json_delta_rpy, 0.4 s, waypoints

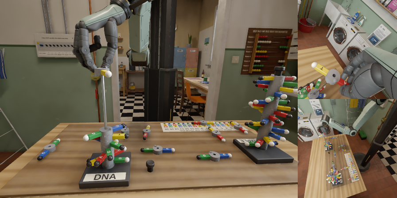R 552 378 322, 5 -2 -100, 97 -25 5, 11, tips 19 40 149, 31 70 150, 8 70 149, -14 51 68. Base. Camera 742 772 342, -68 -69 -26, -72 70 1

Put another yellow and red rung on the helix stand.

{"arm": {"position": {"x": -6.7, "y": 2.2, "z": -48.9}, "rotation": {"roll": 0.5, "pitch": -0.2, "yaw": -11.1}, "grip": 0.00, "thumb": {"thumb_x": 1.0, "thumb_y": 11.0, "thumb_z": -3.0}, "index": {"index_x": -1.0, "index_y": -5.0, "index_z": -2.0}, "middle": {"middle_x": -1.0, "middle_y": -5.8, "middle_z": -1.9}, "ring": {"ring_x": 0.0, "ring_y": 0.0, "ring_z": -0.8}}}
